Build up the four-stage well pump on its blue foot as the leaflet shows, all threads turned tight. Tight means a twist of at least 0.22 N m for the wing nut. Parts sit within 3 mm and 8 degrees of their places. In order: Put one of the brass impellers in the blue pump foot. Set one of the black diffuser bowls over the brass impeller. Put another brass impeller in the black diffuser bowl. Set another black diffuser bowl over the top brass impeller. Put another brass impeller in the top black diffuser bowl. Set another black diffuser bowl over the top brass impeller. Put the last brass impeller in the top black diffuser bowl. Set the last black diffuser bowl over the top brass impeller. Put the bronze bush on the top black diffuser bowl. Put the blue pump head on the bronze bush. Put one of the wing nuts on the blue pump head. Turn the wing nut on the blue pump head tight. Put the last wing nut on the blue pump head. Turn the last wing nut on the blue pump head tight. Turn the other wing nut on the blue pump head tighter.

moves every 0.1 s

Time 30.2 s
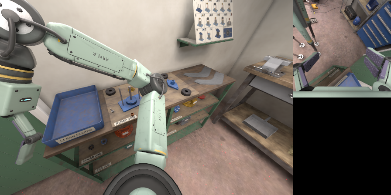C542 R425551266466574443406468514120e508563334

hold
B500499500
B501495500
B502490500
B504484500
B505479500
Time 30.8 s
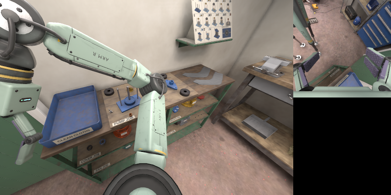C542 R425551266466574443406468514120e508563334

B506474500
B506470500
B507466500
B508463500
B508460500
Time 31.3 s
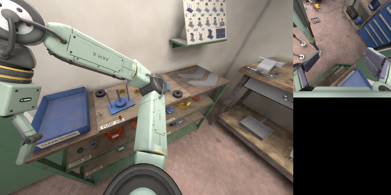C542 R425551266466574443406468514120e508563334

B509458500
B509457500
B510456500
B510455501
B510455501
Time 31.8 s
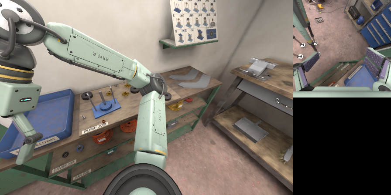C542 R425551266466574443406468514120e508563334

B509456500
B509458500
B508460500
B508463500
B507467500
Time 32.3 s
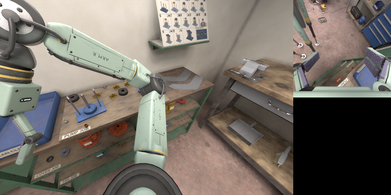C542 R425551266465574443407467514120e508563334

B507470500
B505474500
B504479500
B503484500
B503489500
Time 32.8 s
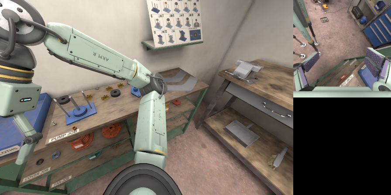C542 R425551266465574443407467514120e508563334

hold
hold
hold
hold
hold
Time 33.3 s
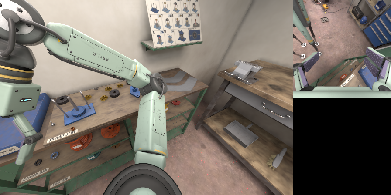C542 R425551266466574443406468514120e508563334

R497497510501503499460
R494495522503506498460
R490501537505510497460
R488509545507512497460
R486513552507514496465
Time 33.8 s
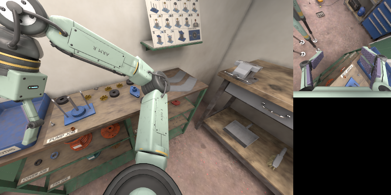C542 R421552280462579452408470524098e511560333

R486513551507515495500
R486514552507515495500
R486514552507515494500
R487514551507515494500
R486513552506516493500
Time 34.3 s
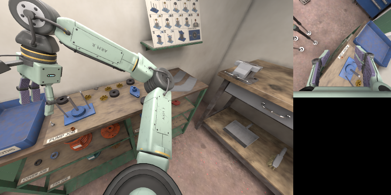C542 R414559306460587471414475544072e513556331

R486513552506516493500
R486514552505516493500
R486514551505515493500
R486514552504516492500
R486514551504516492500
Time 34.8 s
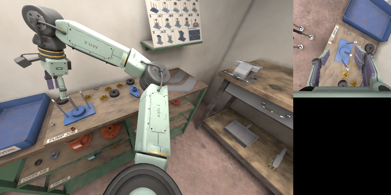C542 R407566333467594488426482565072e507550330

R487515548503516492500
R488517546503516492500
R488519546503516492500
R488520543502516492500
R488523541501516492500
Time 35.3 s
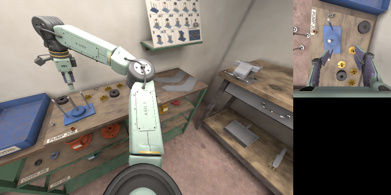C542 R401575357480598499445490583072e493548329

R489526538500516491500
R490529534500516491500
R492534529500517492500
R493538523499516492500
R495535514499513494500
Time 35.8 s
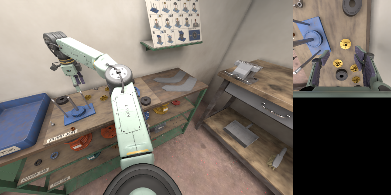C542 R397591374496600500471499596072e474553328

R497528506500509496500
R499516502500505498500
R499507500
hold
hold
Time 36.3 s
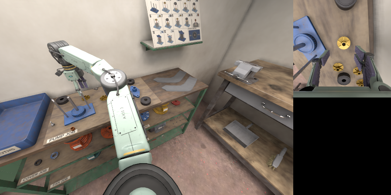C542 R396599376500600500479500598072e470556328

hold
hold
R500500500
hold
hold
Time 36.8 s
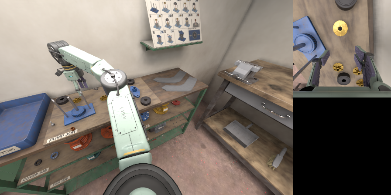C542 R396599376500600500479500598072e471556328

R493497498
R484496495500499500500
R473503491500497500500
R468512490501497500500
R474517492501498500500
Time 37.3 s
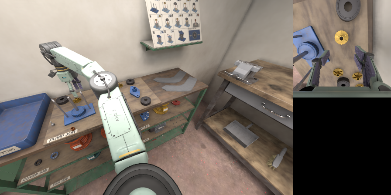C542 R387600373500600500476500597072e461558324

R483515495500499500500
R493509498500499500500
hold
R500500500
hold
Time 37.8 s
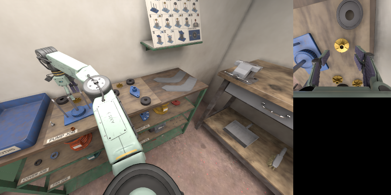C542 R382604371500600500475500597072e456560323

hold
R497509498500501500460
R494518497500501500460
R495520498500500500460
R498514499500500500460
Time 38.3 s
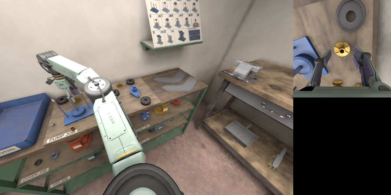C542 R381610371500600500475500597059e456562323

R500507500500500500460
R500503500500500500460
R500501500500500500468
R500500500
hold
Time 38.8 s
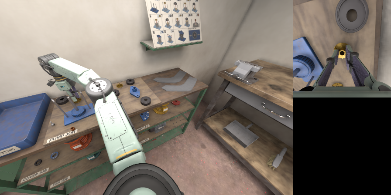C542 R381612371500600500475500597019e457563324

hold
R503484496500502500500
R506468491500505500500
R511454484500508501500
R515453479500510500500
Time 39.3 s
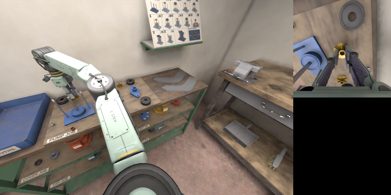C542 R383601367500600500482499598018e461557324

R517452477499511500500
R517452475499512500500
R518453474499513499500
R518453473499515499500
R519456473499516500500
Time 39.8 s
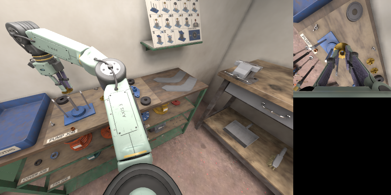C542 R392577354500600500504500600018e472544324

R520460472499518500500
R519475474499518499500
R515493479499517499500
R509511487500514500500
R504520494499510500500
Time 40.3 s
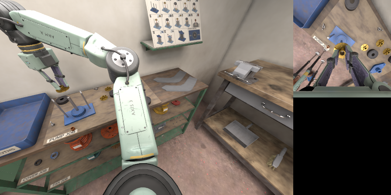C542 R400566343500600500531500595018e483536323

R501516498
hold
hold
hold
hold
hold
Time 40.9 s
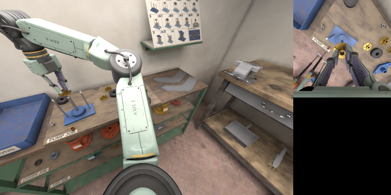C542 R400571342500600499537500593018e484538324

hold
R500509500501500500500
R499518500
R499521501501501500500
R500519501
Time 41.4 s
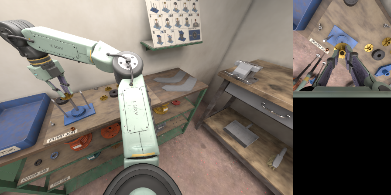C542 R400578342500600501537499593018e485540325

R500521500
R500528500
R500539501
R500547501
R500549501
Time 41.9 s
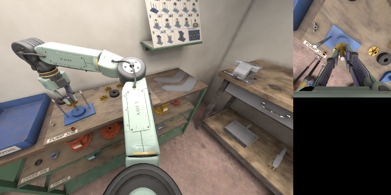C542 R400592343500600501537499593018e487545328

R500548501
R500541501
R500532500
R500522500
R500513501
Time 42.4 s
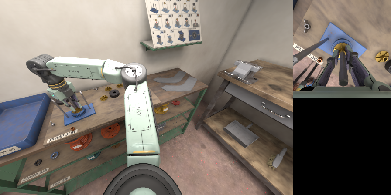C542 R400604343500600501537499593018e489551331

R500505501
R500500501
R500499500
hold
hold
R500498501500500500540
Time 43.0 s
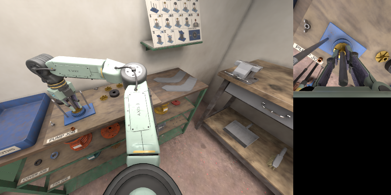C542 R400604342500600501537499593018e489551330

R500498501500500500540
R500498500500500500540
R500496500500500500540
R500482500500500500540
R500466500500500500540
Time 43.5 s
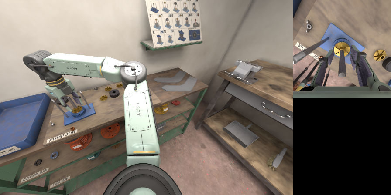C542 R400598342500600501537499593052e489550330

R500452499500500500537
R500447499
R500452500501501501500
R503462501501502503500
R515480504502504506500
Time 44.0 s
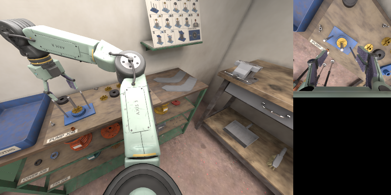C542 R400576342498600502539499592084e487539325

R530496508504506509500e548506507
R544508512505508511500e565519510
R551513513506509512500e574523505
R553516513506509512500
R553516513507509512500
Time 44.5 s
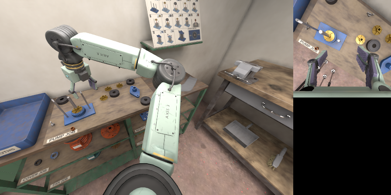C542 R424580348478596515552499585084e519547327

R552516513507509511500
R553516513507509511500
R554516513507509511500e567526470
R555517513508508511500e563528464
R553516513508508510500
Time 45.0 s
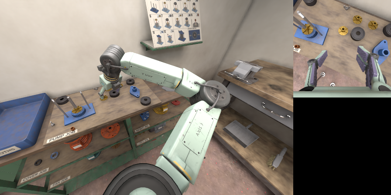C542 R452588355463587532565500576084e555560313

R553516513508509509500
R554516514509509509500
R554516514510509509500
R554516513510509509500
R554516513510509509500
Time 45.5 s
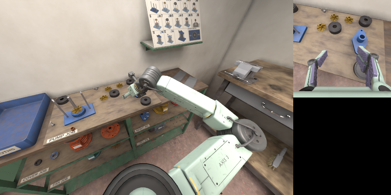C542 R480596362456573553577500564084e579581289

R552516513510508508500
R551517513510508508500
R539518509508507506500
R527517506505505504500
R512511503
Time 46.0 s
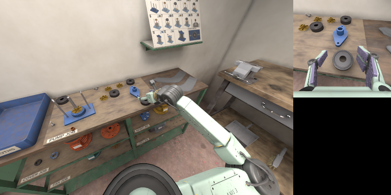C542 R500605367455559567583501555084e585603265

R504504502
hold
R500500500
hold
hold
R498509500
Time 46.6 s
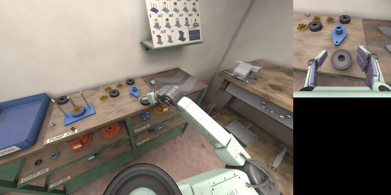C542 R501605367455559567583500555084e585603264

R497518501501500500500
R497520501
R499514501
R500508500
hold
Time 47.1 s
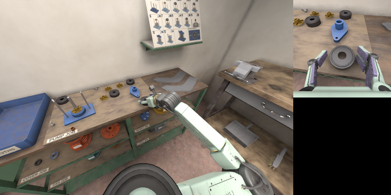C542 R500613367455559567583500555084e583609263

hold
hold
R500499500500500500477
hold
R500500500
hold
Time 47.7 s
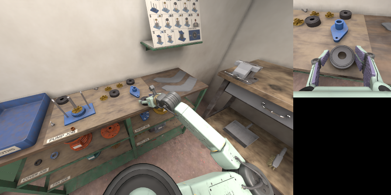C542 R500613367455559568583500555071e583609263

hold
hold
hold
hold
R495493498
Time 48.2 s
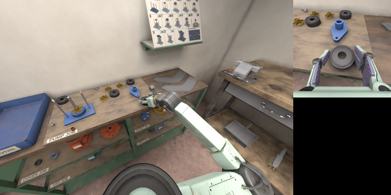C542 R500613367455559567583500555070e583609263

R486481496
R473471493
R460470490
R453471488
R451472488500500500500
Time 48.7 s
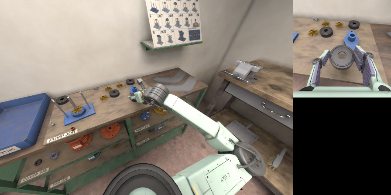C542 R482599363456559567583500555070e582599277

R450471487
R450471487
R450471487
R451472488
R451472488
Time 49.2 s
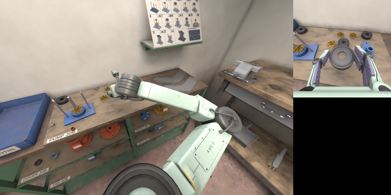C542 R456584356456559567583500555070e570580302

R450471487
R450472487
R450473487
R450473487
R449474487
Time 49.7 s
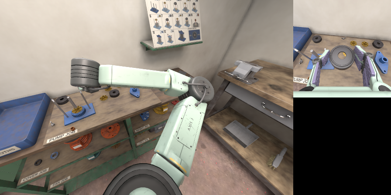C542 R433571350456559567583500555070e546560320

R449478487
R448482486
R448492486
R451505487e448494513
R462517491e458513515
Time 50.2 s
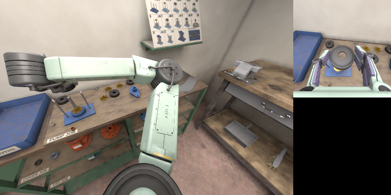C542 R404566343456559567584500555070e518547328

R480525495e477519511
R493522498
R499512499
hold
hold
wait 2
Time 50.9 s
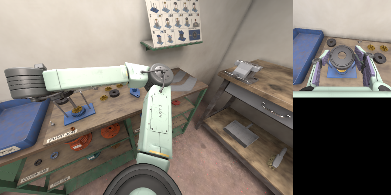C542 R400572342455559567583500555070e512552331

hold
hold
R500512500
R500525500
R500538501501500501500
R500544500
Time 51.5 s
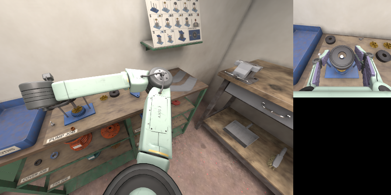C542 R400584342455558568583500555070e512556332

R500547500500500500500
R500546500
R500535500
R501525499
R501516499
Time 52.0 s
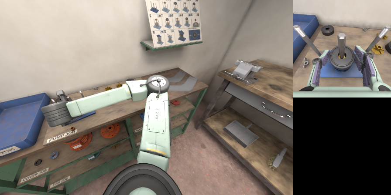C542 R401602342455558568583500555070e512566334

R500512500
hold
hold
R500502500500500500510
hold
R500501500
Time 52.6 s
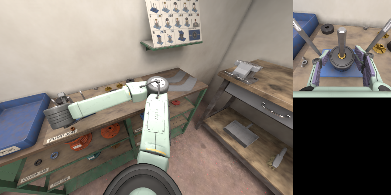C542 R400604342455558568583500555070e512568334

R501499499
R507491490499500499500
R513480481499499499500
R514466478497495498500
R511456483493490495500
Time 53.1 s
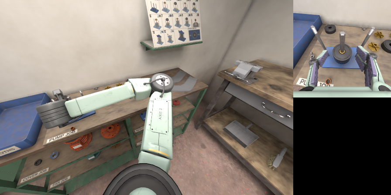C542 R405594335453561564581500559080e515564333

R507452494490485492500
R505452504489481490500
R507459516489479488500
R510467526489478487500
R514479536490478487500
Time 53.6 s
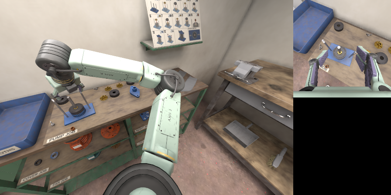C542 R409573341451581533556500583080e523558330

R518489543491478486500
R520498547493479486500
R520505547495480486500
R520515548496479484500
R518524543497478483500
